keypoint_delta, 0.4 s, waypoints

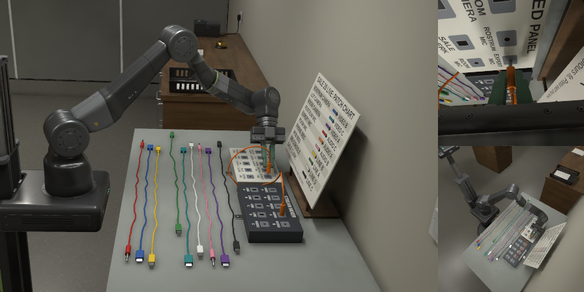R 204 722 1553, 5 79 -62, 100 0 8, 12. Base. Camera 1664, 2 39 92, 100 -6 0

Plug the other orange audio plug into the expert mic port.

R500522498512501502488501500 B500500500
